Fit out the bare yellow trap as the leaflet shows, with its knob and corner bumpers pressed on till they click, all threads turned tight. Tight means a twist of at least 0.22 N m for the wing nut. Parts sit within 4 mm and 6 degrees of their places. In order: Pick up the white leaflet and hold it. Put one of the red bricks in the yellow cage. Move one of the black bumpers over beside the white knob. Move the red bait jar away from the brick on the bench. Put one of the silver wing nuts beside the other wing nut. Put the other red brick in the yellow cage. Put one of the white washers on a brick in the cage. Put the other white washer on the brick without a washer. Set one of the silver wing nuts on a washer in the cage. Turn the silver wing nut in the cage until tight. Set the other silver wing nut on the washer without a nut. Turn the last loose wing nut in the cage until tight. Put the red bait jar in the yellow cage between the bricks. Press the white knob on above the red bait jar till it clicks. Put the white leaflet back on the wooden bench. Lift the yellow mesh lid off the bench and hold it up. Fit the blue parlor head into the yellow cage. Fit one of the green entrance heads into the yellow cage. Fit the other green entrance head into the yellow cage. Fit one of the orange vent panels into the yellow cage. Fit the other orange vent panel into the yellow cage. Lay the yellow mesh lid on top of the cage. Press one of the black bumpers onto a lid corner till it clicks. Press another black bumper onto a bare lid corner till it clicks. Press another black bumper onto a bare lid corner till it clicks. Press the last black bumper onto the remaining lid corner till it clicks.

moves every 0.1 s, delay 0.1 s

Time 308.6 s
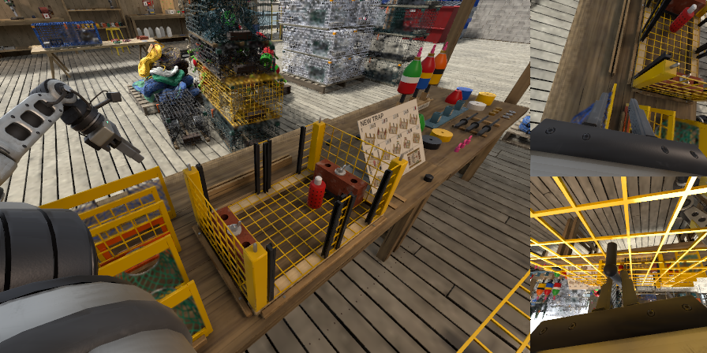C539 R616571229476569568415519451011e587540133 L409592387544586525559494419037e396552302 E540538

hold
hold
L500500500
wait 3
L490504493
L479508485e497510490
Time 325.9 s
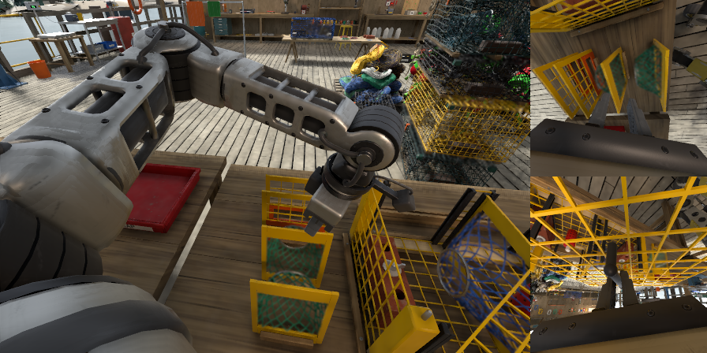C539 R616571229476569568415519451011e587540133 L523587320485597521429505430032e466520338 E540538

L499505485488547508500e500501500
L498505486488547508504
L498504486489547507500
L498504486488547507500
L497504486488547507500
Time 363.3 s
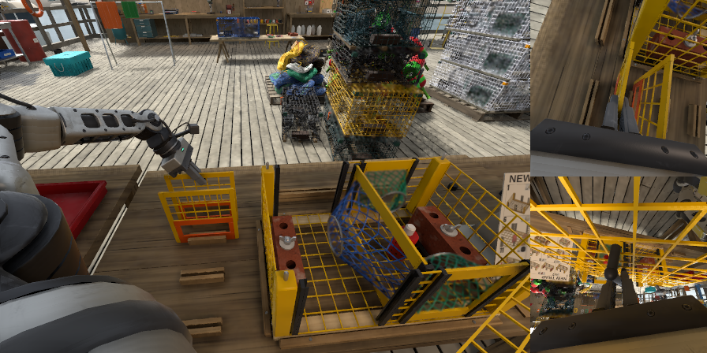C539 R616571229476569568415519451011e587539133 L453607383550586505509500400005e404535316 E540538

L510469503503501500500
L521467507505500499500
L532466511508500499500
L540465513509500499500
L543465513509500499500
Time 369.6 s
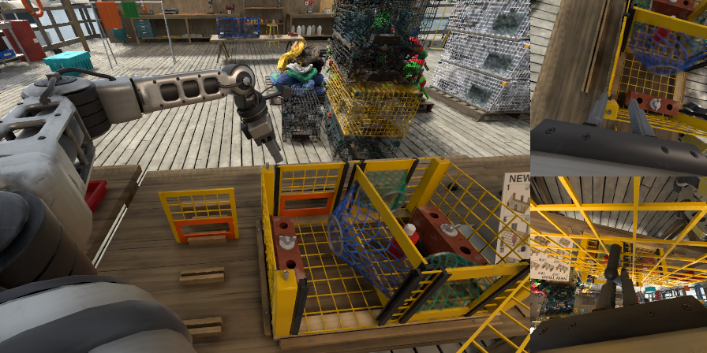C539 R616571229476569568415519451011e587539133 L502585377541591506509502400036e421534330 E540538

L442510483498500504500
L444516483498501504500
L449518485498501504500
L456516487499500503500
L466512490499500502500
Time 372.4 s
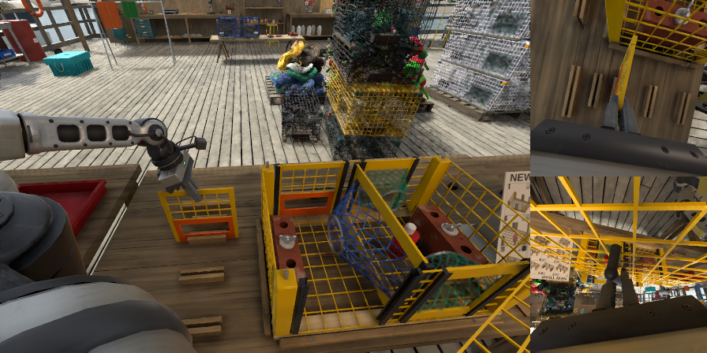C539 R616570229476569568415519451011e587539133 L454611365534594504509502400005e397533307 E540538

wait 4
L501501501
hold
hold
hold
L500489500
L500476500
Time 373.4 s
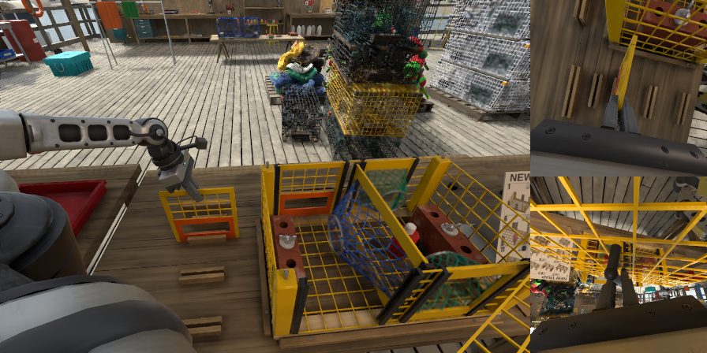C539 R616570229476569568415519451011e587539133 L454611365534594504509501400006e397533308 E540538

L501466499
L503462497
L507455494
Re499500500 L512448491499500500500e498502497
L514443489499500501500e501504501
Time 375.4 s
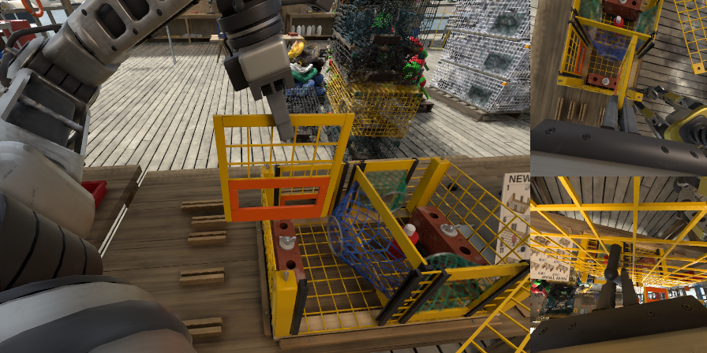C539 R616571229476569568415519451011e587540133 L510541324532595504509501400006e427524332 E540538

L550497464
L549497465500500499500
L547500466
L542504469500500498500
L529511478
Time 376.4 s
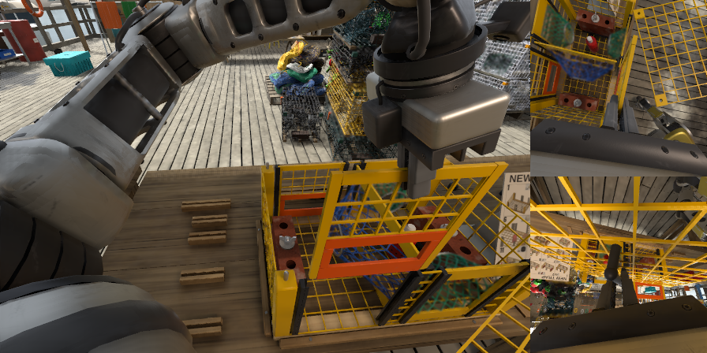C539 R616571229476569568415519451011e587540133 L543546300534594503509500400006e467515337 E540538

hold
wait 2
L498506501
L497513502
L497515502
L499515500
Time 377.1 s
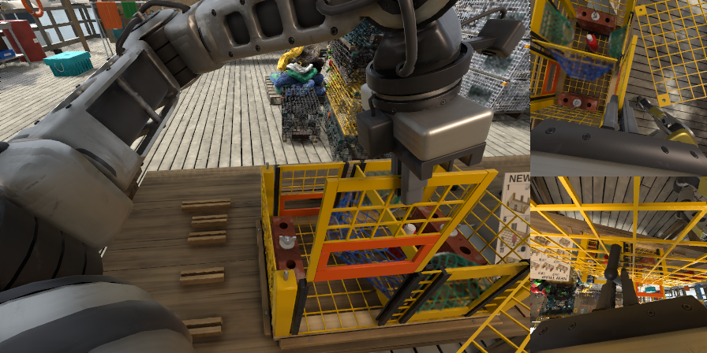C539 R616571229476569568415519451011e587540133 L542550300534594503509500400006e465517337 E540538

L500521500
L499530500
L499538500e497516503
L499544500e498517502
L500547500
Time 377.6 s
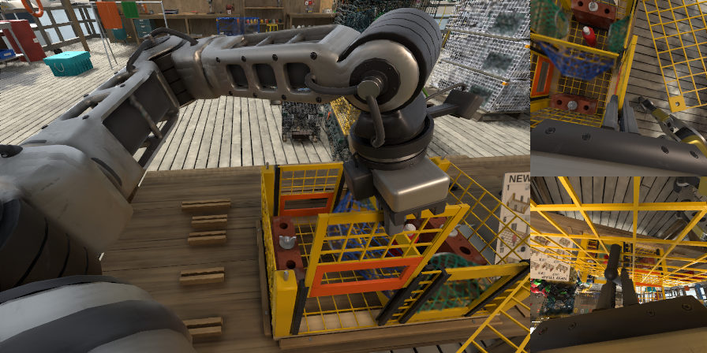C539 R616571229476569568415519451011e587540133 L542565301534594503509500400006e464523338 E540538

L500548500
L499547500
L499546500
L499542500
L499537500
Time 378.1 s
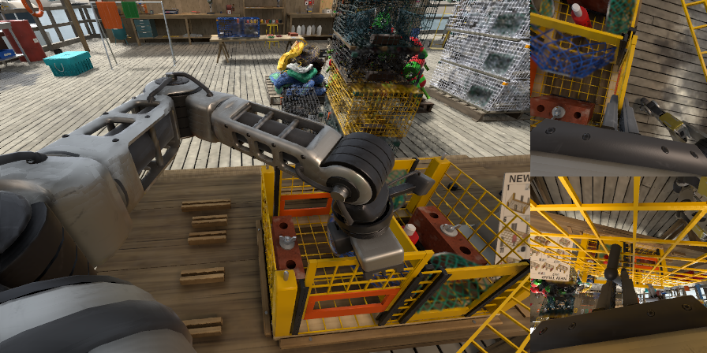C539 R616571229476569568415519451011e587540133 L542593301534594503509500400006e464539339 E540538

L499528500
L500520500
L500515500e502504499
L500513500500500500527
L499508500
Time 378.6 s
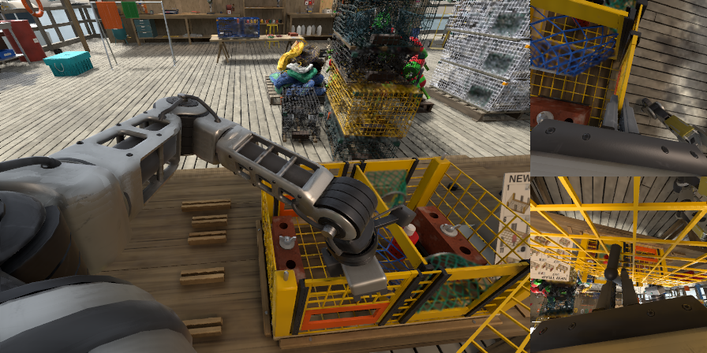C539 R616571229476569568415519451011e587540133 L542605301534594503509500400007e464544339 E540538

L499503500
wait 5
L499499500
hold
hold
hold
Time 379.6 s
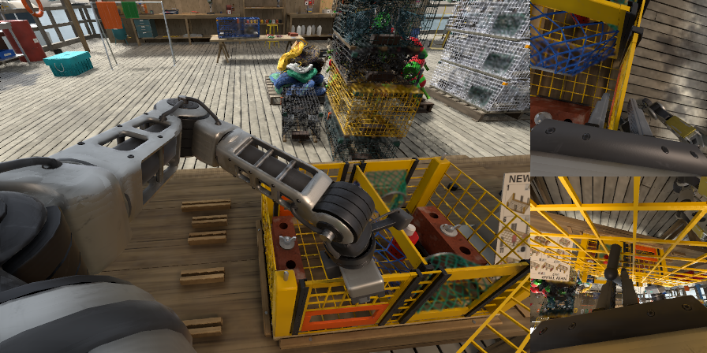C539 R616571229476569568415519451011e587540133 L542606301534594503509500400033e464545339 E540538

L500488500
L500475500
L500463500
L496457502500498501500
L481462513499491503500
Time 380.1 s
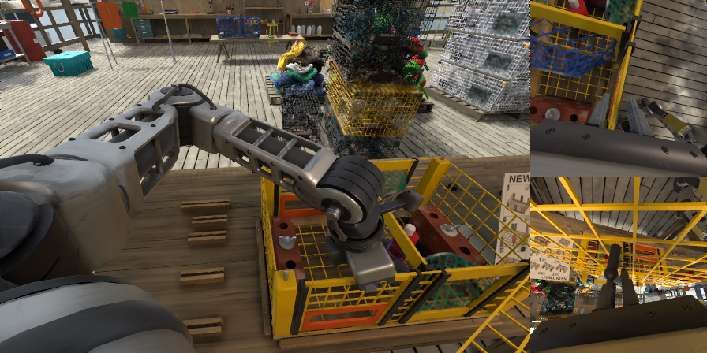C539 R616571229476569568415519451011e587540133 L542594301534594503509500400033e464540339 E540538

L465473526498483504500
L455482533497478505500e452487497
L451486535497476506500e448488494
L450487536497475506500
L449488535497475506500
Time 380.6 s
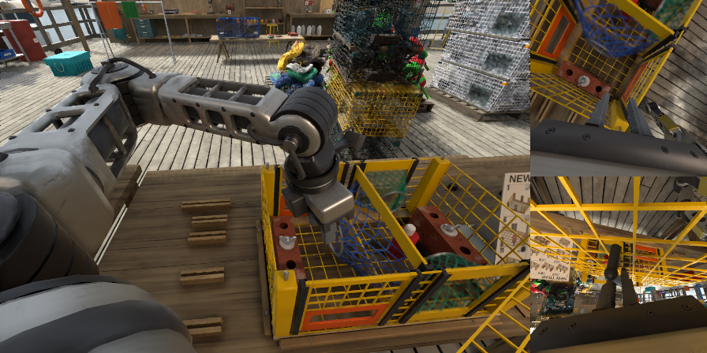C539 R616571229476569568415519451011e586540133 L519580318522597510548498412033e439531337 E540538

L447488532496475506500
L445488528495474506500
L445488525495474505500
L444488523495474505500
L442487520495474505500
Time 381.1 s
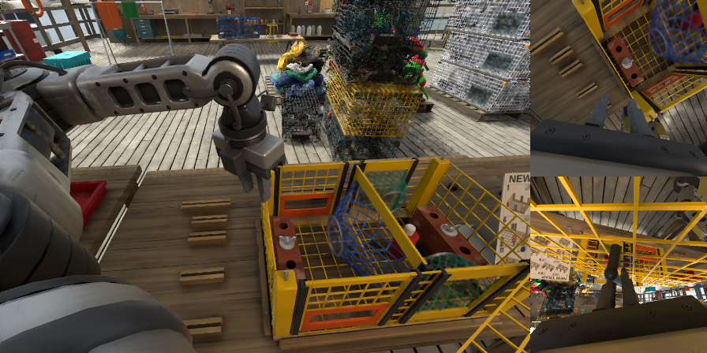C539 R616571229476569568415519451011e587540133 L489573332509599508583497444033e414531325 E540538

L442488517494474505500
L447492515495476504500
L454497512495480503500
L469507508497486502500
L484514504498492502500
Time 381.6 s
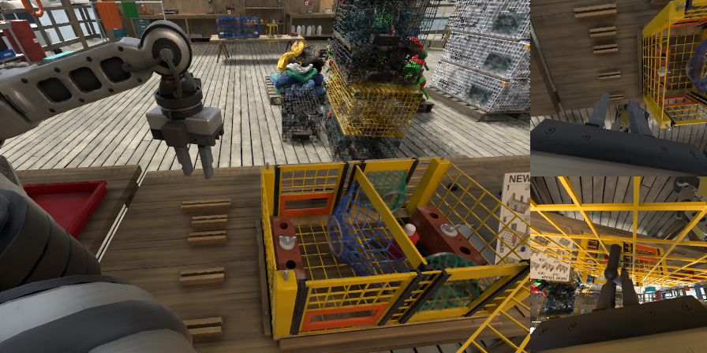C539 R616571229476569568415519451011e587540133 L465570339501600501598499479033e401533312 E540538

L494511502
L498504501
hold
hold
B496500497
B486500488
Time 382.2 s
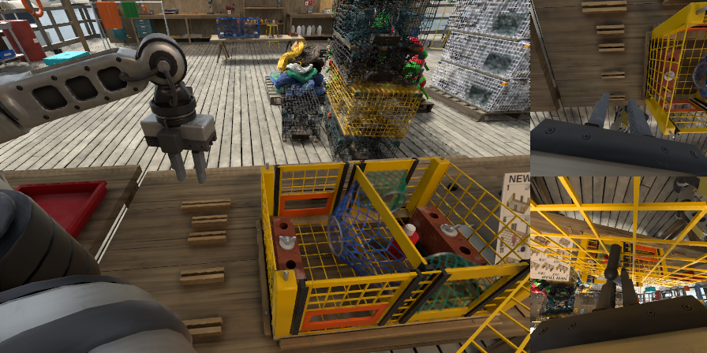C539 R616571229476569568415519451011e587540133 L463574340500600500599500483033e399533310 E540538

B472501476
L499499498 B459501464
R498497496 B449502456
R499498497 B442503450
B440503448
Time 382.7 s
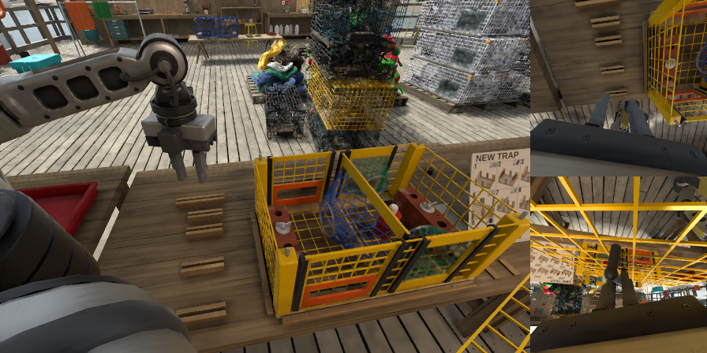C539 R616571228476569568415519451011e582540128 L463574340500600500599500483033e398533309 E540538

B442503449
L500500500 B447502454
B456502461
B468501472
B483500484
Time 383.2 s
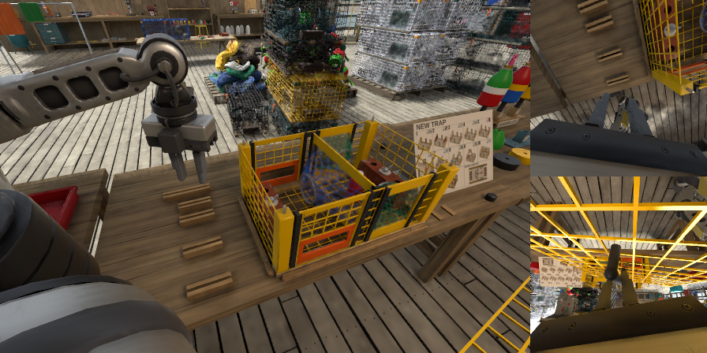C538 R616571228476569568415519451011e585540132 L463573340500600500599500483033e399533310 E540538

R501499503 L500501502 B498500493
B511500489
B523500478
B535499464
B545498452
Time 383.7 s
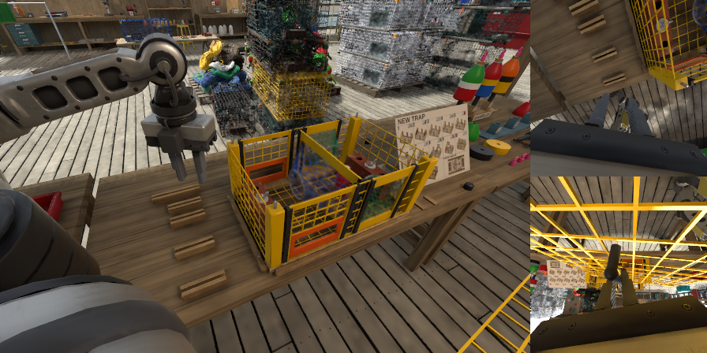C539 R616571229476569568415519451011e587540133 L463574340500600500599500483033e399533310 E540538

L502501501 B553497443
R501499499 B558496437
L501500500 B562496433
B564496431
B563496432
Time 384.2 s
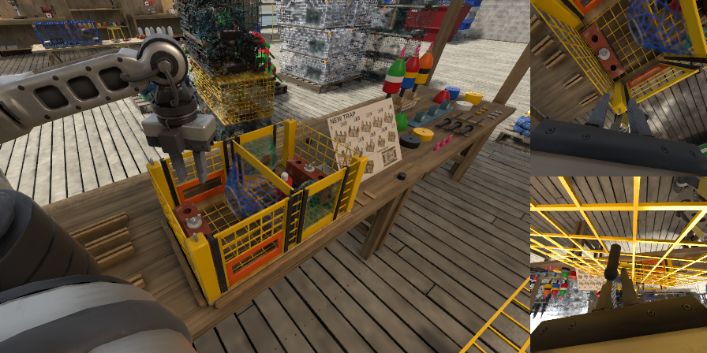C539 R616571228476569568415519451011e586540133 L463574340500600500599500483033e399533310 E540538

B560496436
B554497442
B545498451
B535498461
R498498499 B524499473
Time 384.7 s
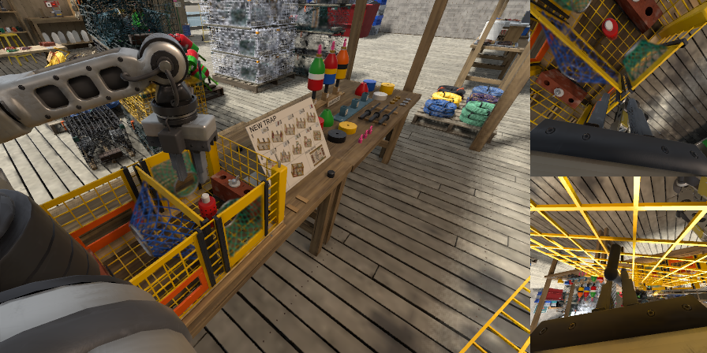C539 R616571228476569568415519451011e586540133 L463574339500600500599500483033e401533312 E540538

L498499499 B512500486
R498498500 L497500499 B504500499
R498497500 B501500508
B503500514
B505500520
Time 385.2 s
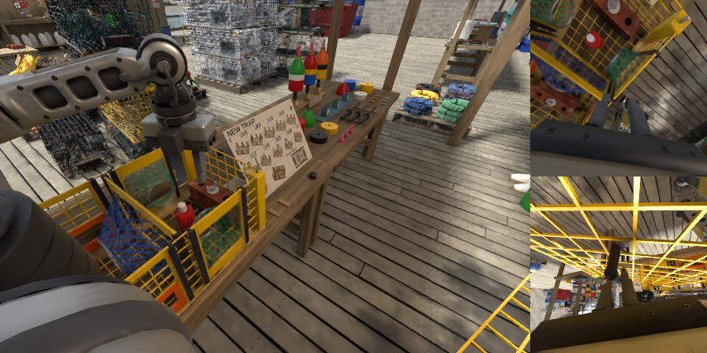C539 R616571229476569568415519451011e587540134 L463574340500600500599500483033e398533309 E540538

B508500527
L499500500 B509501533
R500499501 B511501539
L499500500 B512501545
B514500551
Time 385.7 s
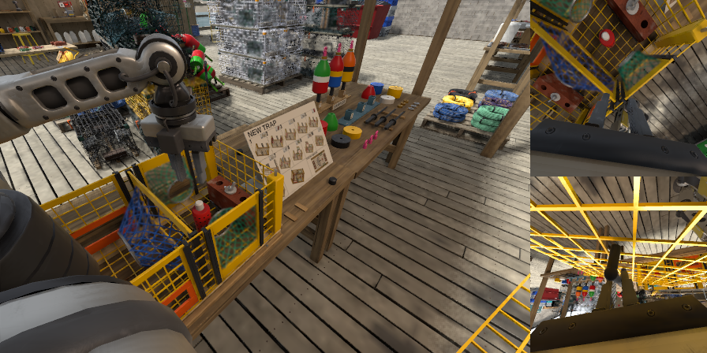C539 R616571229476569568415519451011e589540136 L462574340500600500599500483033e397533308 E540538

L499500500 B515500556
B516501561
R499498500 B517501566
B519501570
B520501573
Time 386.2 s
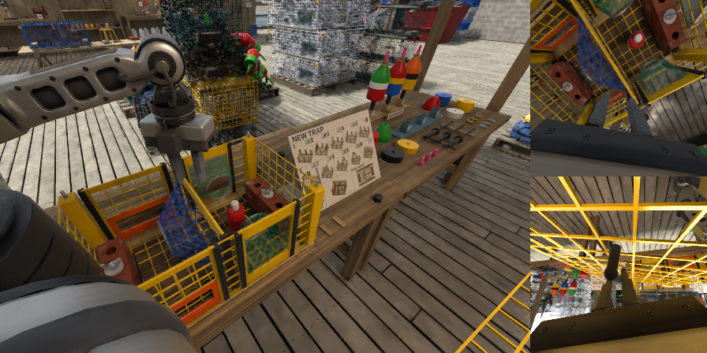C539 R616571229476569568415519451011e587540133 L462574339500600500599500483033e398533309 E540538

B520502576
R500498500 B520502579
B521502582
L499500500 B522502583
B522501584
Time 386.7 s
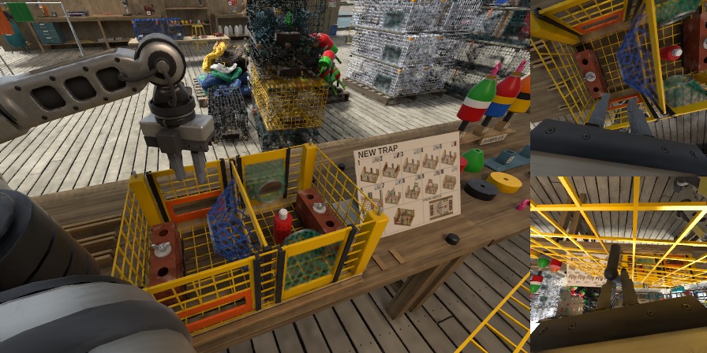C539 R616571229476569568415519450011e587540133 L462574339500600500599500483033e398533309 E540538

B522501585
R499498500 B522502585
B522502584
B522502583
B522501581
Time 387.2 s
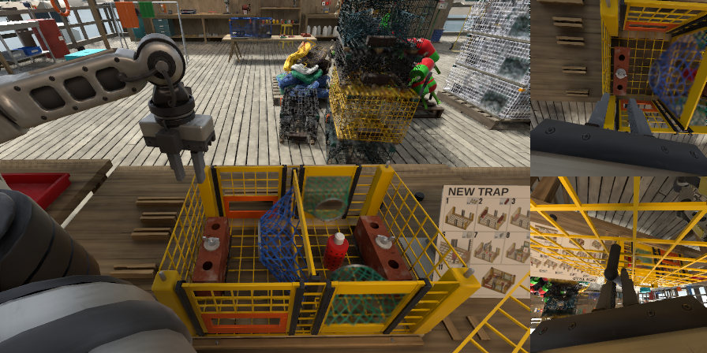C539 R616571229476569568415519450011e590540137 L462574339500600500599500483033e396533307 E540538

B521501579
B520502576
B519502574
B518501570
B517501566
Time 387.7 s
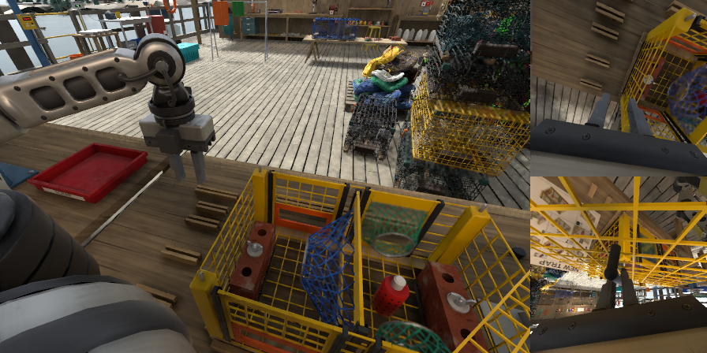C539 R616571229476569568415519450011e587540133 L462574339500600500599500483033e398533309 E540538

R500499498 B516501561
L500500500 B515501556
B513500551
R500498499 B512500545
B511500539
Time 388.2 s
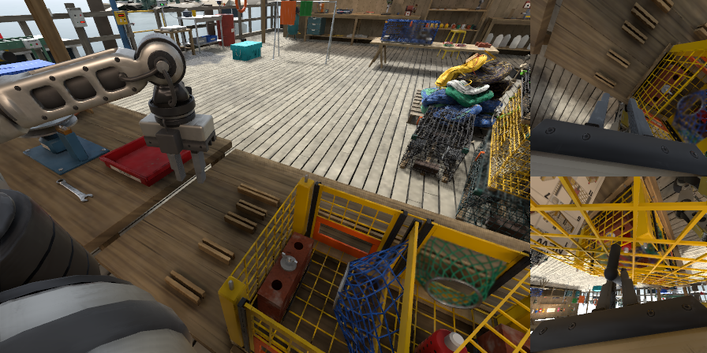C539 R616571229476569568415519450011e587540133 L462574339500600500599500483033e398533309 E540538

R500498499 B509501533
B507500527
L500500500 B505500520
B503500513
R500498498 L501500500 B502500507
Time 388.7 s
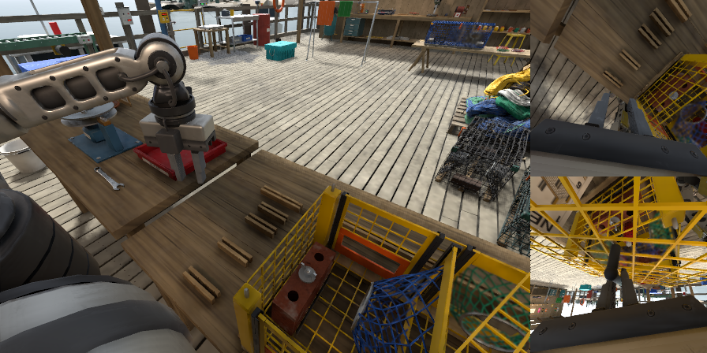C539 R616571229476569568415519451011e587540134 L462574340500600500599500483033e398533309 E540538

hold
hold
hold
hold
hold
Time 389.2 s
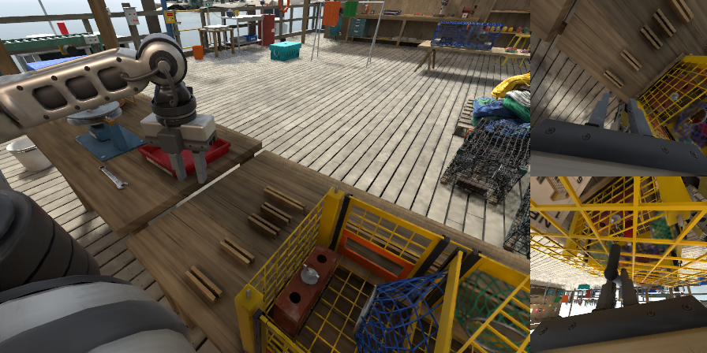C539 R616571228476569568415519451011e586540133 L463574340500600500599500483033e399533310 E540538

E491500
E468501
E435502
E401504
E377504
E366505
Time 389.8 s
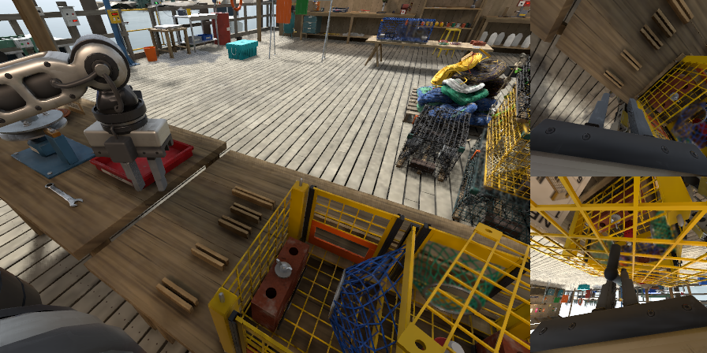C539 R611571262457569558433519428011e610540162 L432573324500600500599500512033e379533277 E523539

E371505
E390504
E422503
hold
hold
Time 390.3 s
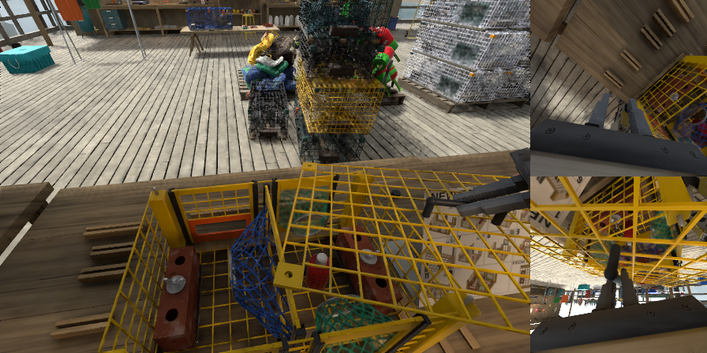C540 R574570317433569526482519403011e628539232 L390573273500600500577500564033e371533205 E491540

hold
hold
hold
hold
hold
R488499499501498501500
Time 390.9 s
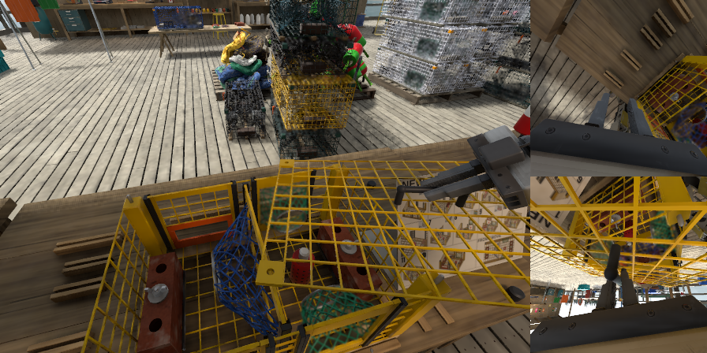C541 R568570321431569522489519402011e627539241 L388573266500600500573500569033e373533196 E487540

R475499498501496501500
R462499497502494501500
R455499497503493502500
R452499496502493503500
R451499496502492502500
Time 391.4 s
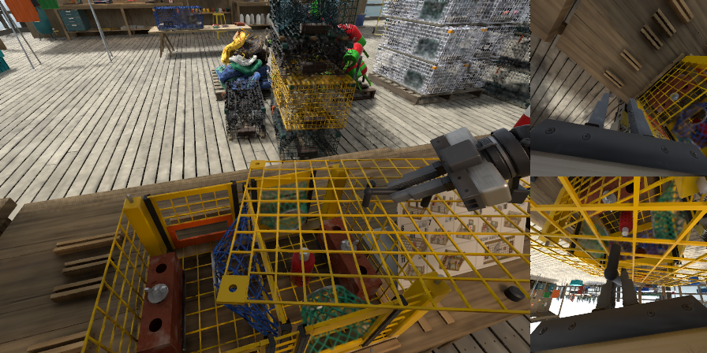C541 R551571320428567518497523403011e627537247 L388573266500600500573500569033e373533196 E487540

R450499496503492502500
R450499496503492502500
R451499496503492502500
R451499497503492502500
R450499497502493502500e481491544
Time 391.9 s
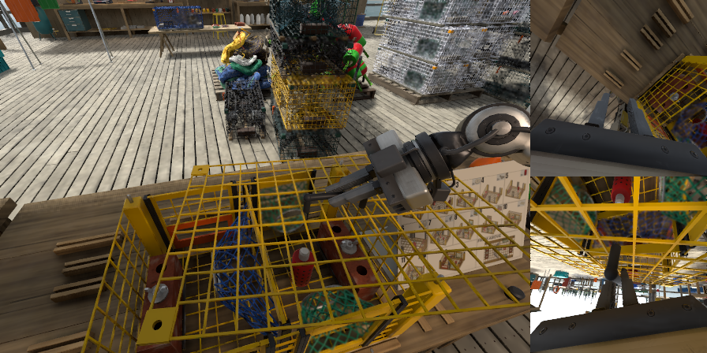C541 R521571318423563510511528405011e622533271 L388573266500600500573500569033e373533196 E487540

R450499496502493502500e478488544
R452499496503492503500
R456499497503493502500
R465498498502495501500
R475498499502496501500
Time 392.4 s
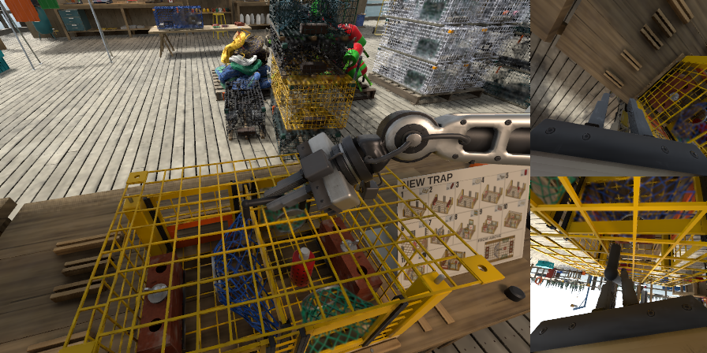C541 R497572316420561503521532408011e609528292 L388573266500600500573500569033e373533196 E487540

R487498500
hold
hold
hold
hold
hold
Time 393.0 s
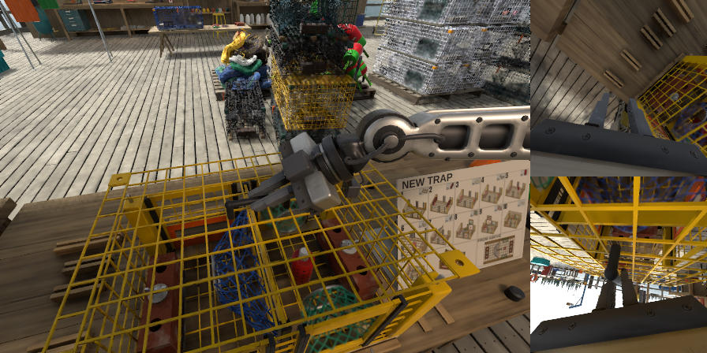C541 R494572316420560502523533409011e606527295 L388573266500600500573500569033e373533196 E487540

hold
R500506501
R500514501500499501500
R501516501
R501513501
R501511500
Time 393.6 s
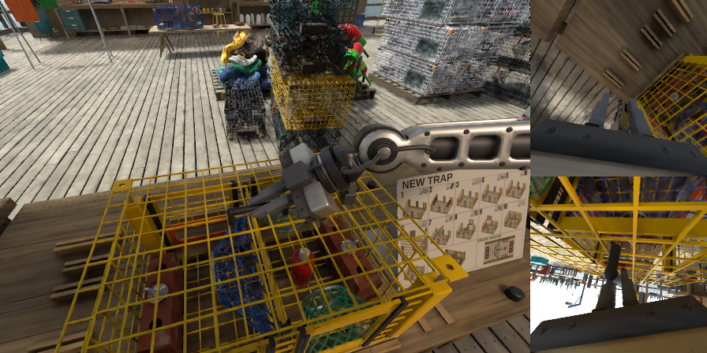C541 R494578317419559501523533409011e606530295 L388573266500600500573500569033e373533196 E487540

R500509500
R500505500
hold
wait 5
R501499499500500500500
R501502499500500499500
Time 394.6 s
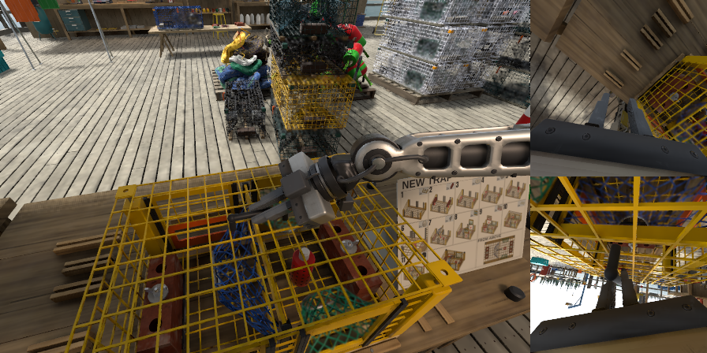C541 R494581317420559501523533409011e605531296 L388573266500600500573500569033e373533196 E487540

R501504499
R500504499
R500503499
R500503500
R500504500
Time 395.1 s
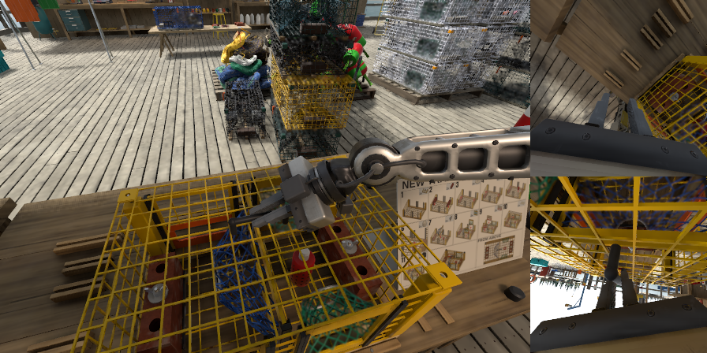C541 R494583317420560501524533409011e605532296 L388573266500600500573500569033e373533196 E487540

R501504499
R501504499
R500504500
R500504500
R500504500
